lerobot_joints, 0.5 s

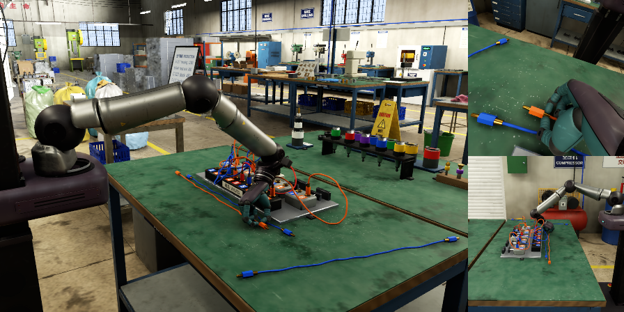R joints 23 77 29 57 -49 94 -159, 537 -191 -1, -2 -40 -92, -100 4 0, 0, tips 18 34 106, 19 56 107, 6 44 70, -9 40 62, -21 40 56. Torso joints 722. Base. Camera -91 -1014 510, 53 80 -27, 84 -55 0
{"j1.pos": 23.1, "j2.pos": 77.5, "j3.pos": 28.8, "j4.pos": 57.0, "j5.pos": -48.6, "j6.pos": 94.4, "j7.pos": -158.5, "grip.pos": 0, "thumb_x.pos": 17.6, "thumb_y.pos": 34.4, "thumb_z.pos": 106.0, "index_x.pos": 18.7, "index_y.pos": 55.6, "index_z.pos": 107.2, "middle_x.pos": 6.1, "middle_y.pos": 43.7, "middle_z.pos": 70.5, "ring_x.pos": -9.5, "ring_y.pos": 40.1, "ring_z.pos": 62.0, "little_x.pos": -20.7, "little_y.pos": 39.6, "little_z.pos": 55.6, "t1.pos": 722.0, "forward.pos": 0.0, "left.pos": 0.0, "turn_left.pos": 0.0}

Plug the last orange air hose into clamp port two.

{"j1.pos": 24.0, "j2.pos": 75.5, "j3.pos": 30.4, "j4.pos": 58.4, "j5.pos": -49.2, "j6.pos": 95.9, "j7.pos": -158.2, "grip.pos": 0, "thumb_x.pos": 17.5, "thumb_y.pos": 36.5, "thumb_z.pos": 105.0, "index_x.pos": 18.8, "index_y.pos": 53.1, "index_z.pos": 105.9, "middle_x.pos": 6.1, "middle_y.pos": 43.7, "middle_z.pos": 67.5, "ring_x.pos": -10.4, "ring_y.pos": 41.2, "ring_z.pos": 59.5, "little_x.pos": -20.5, "little_y.pos": 40.4, "little_z.pos": 54.4, "t1.pos": 722.8, "forward.pos": 0.0, "left.pos": -0.1, "turn_left.pos": 0.0}
